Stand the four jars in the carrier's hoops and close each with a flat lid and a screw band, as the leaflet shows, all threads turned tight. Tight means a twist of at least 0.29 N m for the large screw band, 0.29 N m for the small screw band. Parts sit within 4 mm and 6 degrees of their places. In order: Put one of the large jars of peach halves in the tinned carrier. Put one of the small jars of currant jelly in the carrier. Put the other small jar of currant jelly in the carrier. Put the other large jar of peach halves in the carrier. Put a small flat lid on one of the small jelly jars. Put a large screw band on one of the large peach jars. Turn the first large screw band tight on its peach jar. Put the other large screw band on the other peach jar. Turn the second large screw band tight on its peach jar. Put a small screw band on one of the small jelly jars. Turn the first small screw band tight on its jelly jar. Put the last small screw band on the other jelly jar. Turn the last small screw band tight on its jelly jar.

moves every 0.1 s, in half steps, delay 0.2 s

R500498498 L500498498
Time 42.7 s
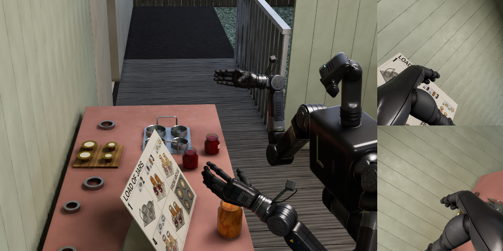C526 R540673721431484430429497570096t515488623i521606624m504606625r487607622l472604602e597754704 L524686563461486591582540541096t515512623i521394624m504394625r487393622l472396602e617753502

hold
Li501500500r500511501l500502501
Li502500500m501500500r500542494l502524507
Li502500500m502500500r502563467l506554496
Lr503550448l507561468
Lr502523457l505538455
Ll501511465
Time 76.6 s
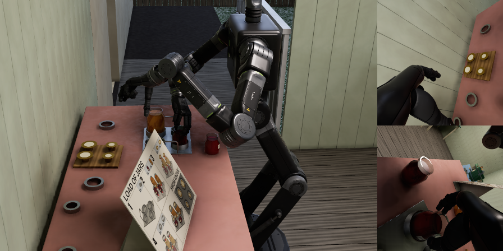C526 R491732718477595480544492411064t515507625i524587625m506586626r490542559l478541553e505694823 L452670642468594490573518434096t515512623i523394624m506394625r490460566l479461560e538679612

R527452499500488502500r500500502l500500503
R545458495498478501500t500501500r500500502
R560468491498470501500
R572480485498466501500r500499501l501500501
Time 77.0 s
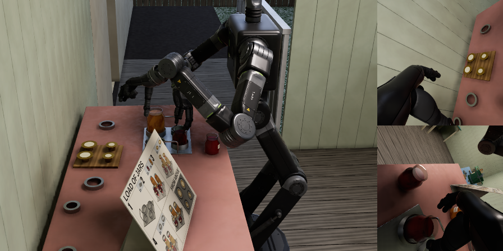C526 R493724718477595479547492412067t515505625i523588625m506587626r490541564l478540557e502692823 L452670642468594490573518434096t515512623i523394624m506394625r490460566l479461560e538679612

R577490481498466500500r500499501
R580500471500464500500
R579506465500464498500
R569510464500468498500r500500501
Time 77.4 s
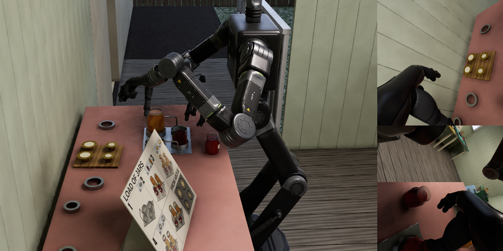C526 R507719714481594472566491425066t515506625i523588625m506587626r490541565l479539559e500692819 L452670642468594490573518434096t515512623i523394624m506394625r490460566l479461560e538679612

R557508471499474496500
R540504481499480498500
R527502490499486498500
hold
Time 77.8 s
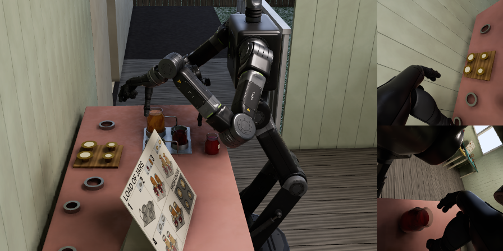C526 R522721707489595469581490442066t515506625i523588625m506587626r490540566l479539559e498694808 L452670642468594490573518434096t515512623i523394624m506394625r490460566l479461560e538679612

R506500501500498500500
hold
R500498500
hold
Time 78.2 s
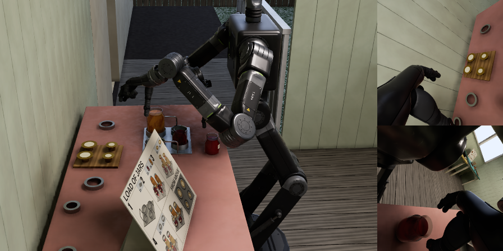C526 R525722705492595468584490447066t515506625i523588625m506587626r490540566l479539559e498695805 L452670642468594490573518434096t515512623i523394624m506394625r490460566l479461560e538679612

R500508502
R500528502
R498540501
R500542502
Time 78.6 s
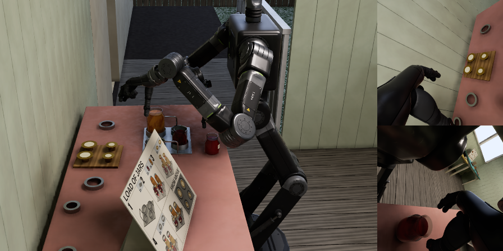C526 R525722705492595468584490447066t515506625i523588625m506587626r490540566l479539559e498695805 L452670642468594490573518434096t515512623i523394624m506394625r490460566l479461560e538679612

R500536502
R501526502
R501516502
hold
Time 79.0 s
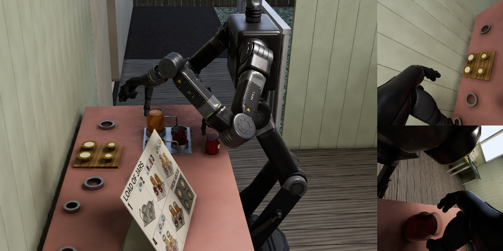C526 R525731705492595468584490447066t515506625i523588625m506587626r490540566l479539559e501698806 L452670642468594490573518434096t515512623i523394624m506394625r490460566l479461560e538679612

hold
R500498502
hold
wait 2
Rt500505500i500494500m500494500
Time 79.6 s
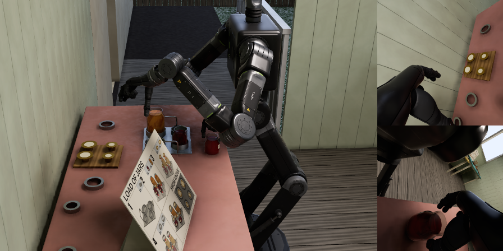C526 R525733705492595468584490447066t515506625i523588625m506587626r490540566l479539559e501698807 L452670642468594490573518434096t515512623i523394624m506394625r490460566l479461560e538679612

Rt500511500i500489500m500489500
Rt500511500i500488500m500488500
Rt500511500i500488500m500488500
Rt500498500i500495500m500494500
Rt501505499m500496498r500500499
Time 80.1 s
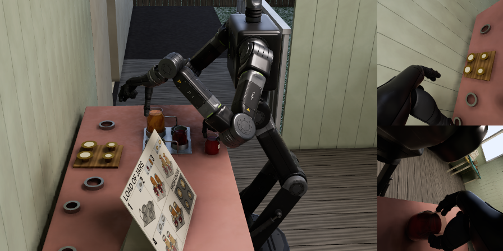C526 R525733705492595468584490447046t515515625i523576625m506576626r490540566l479539559e501698807 L452670642468594490573518434096t515512623i523394624m506394625r490460566l479461560e538679612

Rt502523495i499490498m500490496r500500497l500500498
Rt503539489i498483496m499484494
R501492502t504542486i498481495m499481493r500500497l501500497
R501480502t504543485i498477494m499478492r500500497
R499468504r500500497l501501498
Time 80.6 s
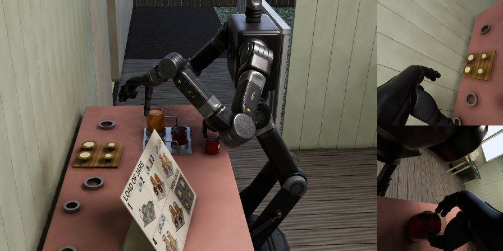C526 R525733705492595469584490447042t515517624i524574626m506574625r490540564l479539558e501698807 L452670642468594490573518434096t515512623i523394624m506394625r490460566l479461560e538679612

R495462511500504500500r500500497l500500498
R484462529500510500500r500500497l500500498
R471468550500516500500t504541486i497479494m500480493l500500498
R457476570500524500500t504540486i497480494m500481493r500501497l500501498
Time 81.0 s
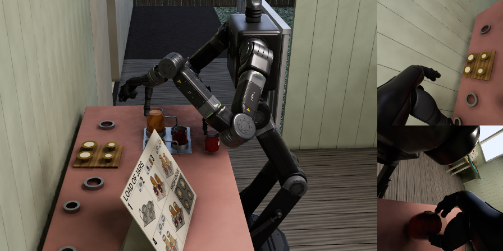C526 R524728706491595469584490446041t515517624i525573626m506573625r490540561l479540555e500697807 L452670642468594490573518434096t515512623i523394624m506394625r490460566l479461560e538679612

R450478584500530500500t503538488i497481495m500481494l500501498
R446478589500532500500t503537488m500482494
R446478589500532500500r500501499l500501499
R443480587500532500500t503536489i497482495
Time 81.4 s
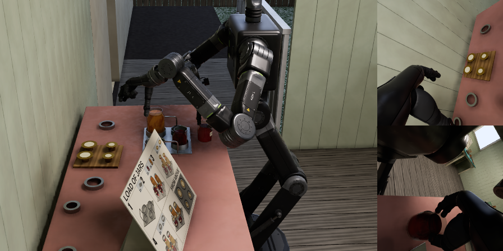C526 R515723721486595471572490432041t515517625i524573625m506573625r490541557l479540552e504691828 L452670642468594490573518434096t515512623i523394624m506394625r490460566l479461560e538679612

R437486583500532500500
R434494574500528500500m499483494r499501499
R437504562500520500500t503535489
R445510546500514500500t503536489
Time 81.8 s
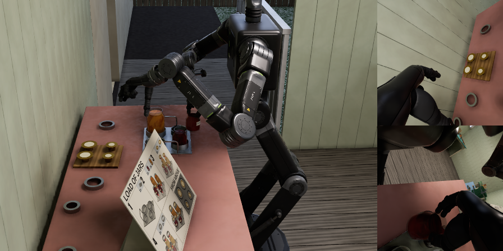C526 R504720737480595474557490419042t515517625i524574625m507573625r490542557l478541551e510684843 L452670642468594490573518434096t515512623i523394624m506394625r490460566l479461560e538679612

R459512531500508500500
R475508518500504500500
hold
hold
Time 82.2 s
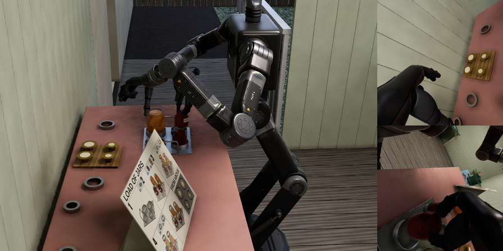C526 R492722747478595476548489413042t515517625i523574625m506573625r490542556l478541551e515679850 L452670642468594490573518434096t515512623i523394624m506394625r490460566l479461560e538679612

R502496500501500502500
Rt503537488i498481495m500482494r500501500
R501496502
R501498502
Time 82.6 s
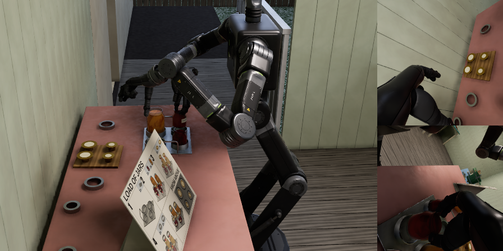C526 R491723748477595477547490412042t515517625i523574625m506573625r490542556l478541551e515679850 L452670642468594490573518434096t515512623i523394624m506394625r490460566l479461560e538679612

R500508502502500499500
R500518500507500498500
R500522500
R500522502
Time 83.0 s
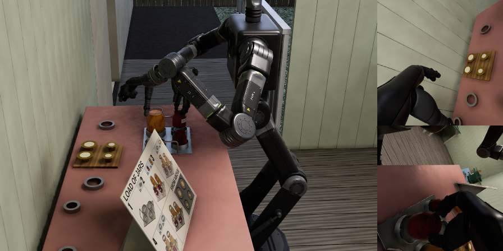C526 R490724748477595478547491412042t515517624i524574625m506573625r490543556l478541551e515680849 L452670642468594490573518434096t515512623i523394624m506394625r490460566l479461560e538679612

R501522502
R501520502t503536489
R502516500
R502514500
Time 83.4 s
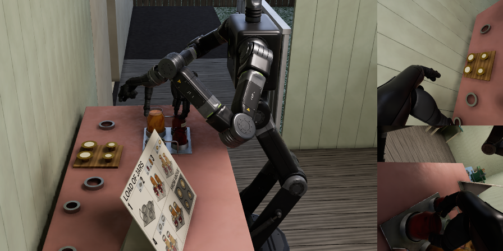C526 R490729748478595480547492412042t515517624i524574625m506573625r490543556l478541551e515681849 L452670642468594490573518434096t515512623i523394624m506394625r490460566l479461560e538679612

hold
hold
R501498502
hold
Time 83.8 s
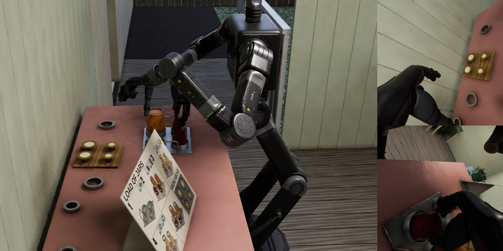C526 R490732748478595480547492412042t515517625i524574625m506573625r490543556l478541551e516683848 L452670642468594490573518434096t515512623i523394624m506394625r490460566l479461560e538679612

hold
R500500502500502500500t501519496i499490498m500491497 L520498501499506498500t500495501i500508501m500506500
Rt501500500i500499500m500499500 L542500498495512495500t500489501m500511500
R501498502500502500500t500499500i500501500m500501500 L565512498495518495500t500492501i501507501m500505500
R501498502500502500500t500499500i500502500m500502500 L578528501495520497500t500495500i501503500m500505500
R501498502500502500500t500499500i500502500m500502500 L579552506496520501500t500493501i500505500m500503500r500500499l500500499e573556521
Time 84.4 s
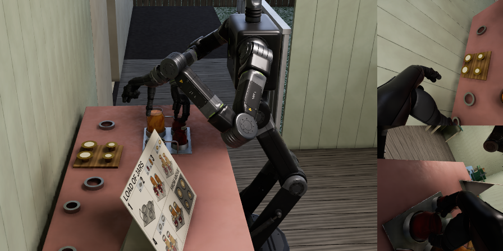C526 R490732747478595480546492412043t515515624i524574625m506574625r490543556l478541551e516683848 L456670641469595490571516431091t515507624i523401625m506400625r490460566l479461560e541678611

R501498502500504500500t500499500i500503500m500503500 L571574514496516507500t500499500i500501500m500502500
Rt500494500i500508500m500508500r500498503l500499502 L550592521499508510500m500501500
R500494500500502500500t500491500i500512500m500512500r500497504l500498505 L530598528500502508500
R500478500t500493500i500508500m500509500r500498507 L508602535499496506500
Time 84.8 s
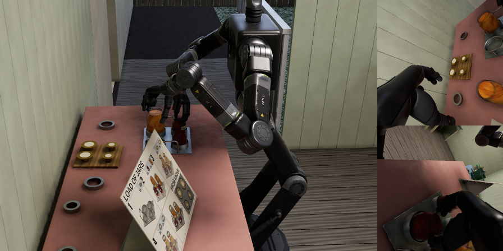C526 R491732748478595480544492411049t515513625i524577626m506577626r490543556l478541551e517683849 L472683643465593491560515421080t515500625i524405626m506404625r490460566l478461559e560693618

R496460501500502500500t500497500 L490598541500492502500r500500501l500500501e535550558
R483448508500508502500r500500504l501500502 L476586544499490496500e507540547
R467446516498514501500t500501500 L469568540498488491500
R446444527498524501500r500500502l501500502 L469546531497490489500
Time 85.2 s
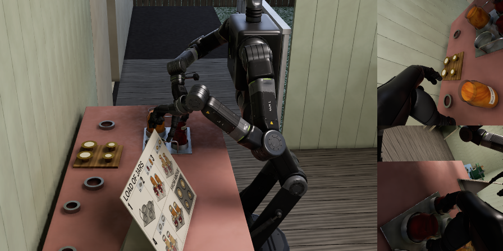C526 R490728748477595481543492410067t515505625i524587626m506587626r490540563l478539556e516681849 L474701649462592490561517423082t515501624i524404626m506405625r490460566l478461559e568702628

R429446535498532501500 L478526523499492489500
R419454543497536503500l500500502 L489510512
R413464548497538503500 L497502505
R410478553497538503500 L500498502498500500500
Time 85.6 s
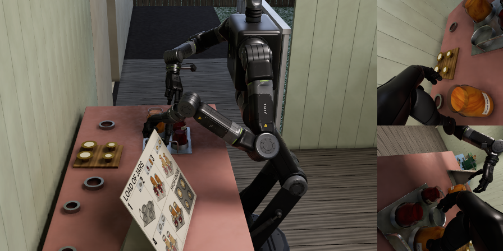C526 R480717753473595483529491405066t515506625i524587626m506588626r490540565l479539558e516676853 L468712655469594487567512427082t515501624i524404626m506405625r490460567l478461560e563706632

R407490557497536503500
R408504555498536501500
R408512555496536501500
R406520552496536501500
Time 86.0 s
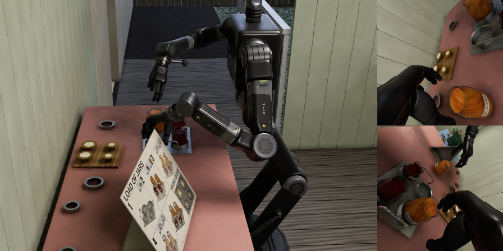C526 R462712763468594489503490401066t515506625i524587626m506588626r490540566l478539559e517672856 L468713656471594486568510427082t515501624i524404626m506405625r490460567l478461560e562706632

R407524550496536501500
R415522542494534499500
R425518534494530500500
R444512525496522501500
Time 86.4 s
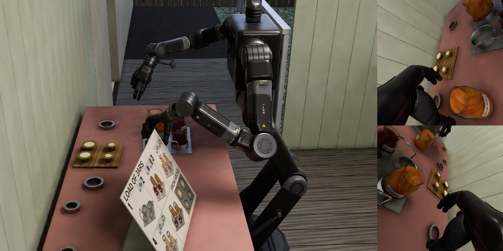C526 R442716775466594495478487403066t515506625i524587626m506588626r490540566l478539559e517673855 L468713656471594486568510427082t515501624i524404626m506405625r490460567l478461560e562706632

R463508515498514501500
R482504508498508500500
hold
hold
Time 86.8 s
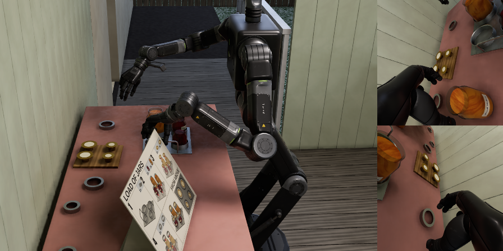C526 R430719781466594497462483409066t515506625i524587626m506588626r490540566l478539559e514675852 L468713656471595486568510427082t515501624i524404626m506405625r490460567l478461560e562706632

hold
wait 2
R500498498 L500500498
hold
hold
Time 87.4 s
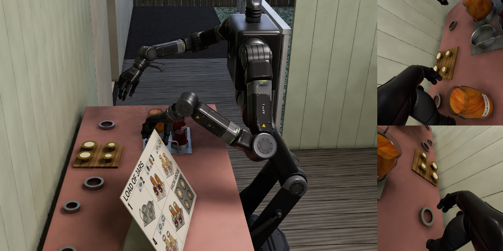C526 R429719781466594497460483410066t515506625i524587626m506588626r490540566l478539559e514676852 L468713656471595486568510427082t515501624i524404626m506405625r490460567l478461560e562706632

hold
L498518500
L496536499
L498544501
L500540502
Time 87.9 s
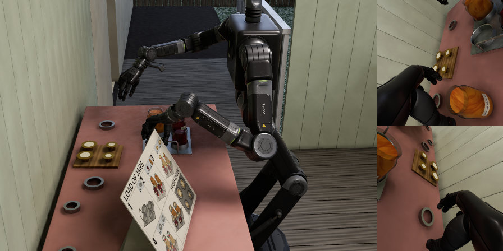C526 R429719780466594497460483410066t515506625i524587626m506588626r490540566l478539559e514676852 L467715656471594486568510427082t515501624i524404626m506405625r490460567l478461560e564706633

L500532500
L500522498
hold
L502502500
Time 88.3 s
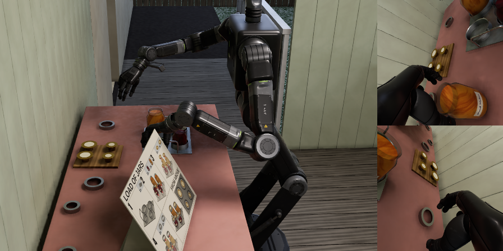C526 R429719780466594497460483410066t515506625i524587626m506588626r490540566l478539559e514676852 L467723656471595486568510427082t515501624i524404626m506405625r490460567l478461560e566708635

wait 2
Lt500497500i500502500m500503500
Lt500492500i500508500m500508500
Lt500488500i500511500m500512500
Lt500488500i500511500m500512500
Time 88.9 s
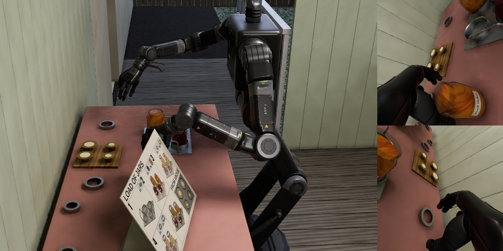C526 R429719780466594497460483410066t515506625i524587626m506588626r490540566l478539559e514676852 L467724656471594486568510427078t515500624i524406626m506406625r490460567l478461560e567708635

Lt500489500i500511500m500512500
Lt500494500i500502500m500502500r500500499l501500499
Lt501477497i499509499m500509497r500500497l501500497
Lt503461491i498516498m500516495
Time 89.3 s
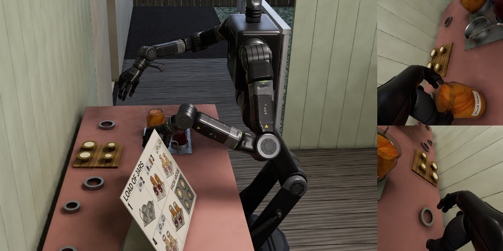C526 R429719780466594497460483410066t515506625i524587626m506588626r490540566l478539559e514676852 L467724656471594486568510427060t515492625i524417626m506417626r490460567l478461560e567708635

Lt503457489i498519497m500519494r500500497l501500497
L500486502t504456487i498523496m500523494r500500497l501500497
L499472504t504456488r500500497e488498499
L497456512501504502500r500500497l500500498e479496495
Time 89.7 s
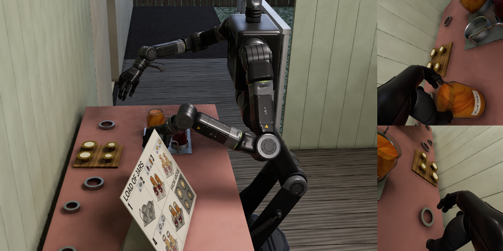C526 R429719780466594497460483410066t515506625i524587626m506588626r490540566l478539559e514676852 L467724655471595486568510427057t515489624i524416625m506417625r490460563l479461557e567708635

L495446526501510502500r500500497l500500498e468494490
L493440552500518500500t502457488i498521497m500521495l500500498e449492489
L488440578500526500500t502460489i498520497m500519495r500499498l500499498e434492493
L486444595500530500500t501461490i498519497r500499498e423496503
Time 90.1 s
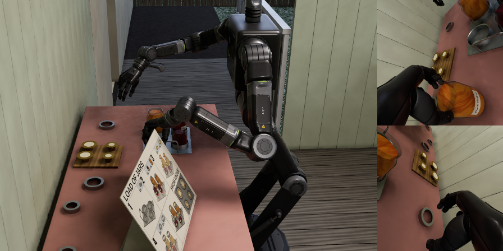C526 R429719780466594497460483410066t515506625i524587626m506588626r490540566l478539559e514676852 L466717659470595487565510424057t516490625i524417625m506418625r490460559l479461554e563707634

L488450604500532500500t501463491i498518498m500518496l500499499e417498512
L491454607502532500500r500499499l500499499e418500522
L495460610502532500500t501464492m500517496e419500533
L498468613502532500500r499499499l500499499e423502542
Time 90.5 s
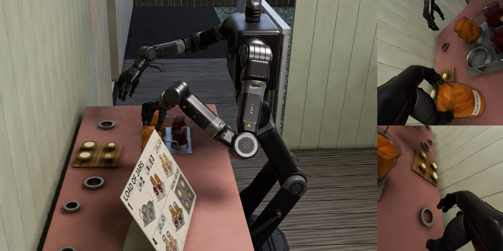C526 R429720780466594497460483410066t515506625i524587626m506588626r490540566l478539559e514676852 L463707679468595494547510412058t516490625i524417625m506418625r490460557l479459552e548706635

L500476612502530500500t501465492i498518498r499499499e430502548
L505490611502530500500e443504554
L508504605500528500500e457508553
L514526582500524500500t501463491i498519497m499519495r500498499
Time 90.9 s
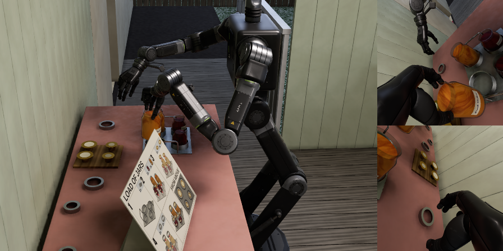C526 R429719780466594497460483410066t515506625i524587626m506588626r490540566l478539559e514676852 L462702702468595501527510404058t516490625i524417626m507418625r490458556l478458551e532706643

L515542553502520500500t501462490
L516546519502512500500
L513538497
L507518489
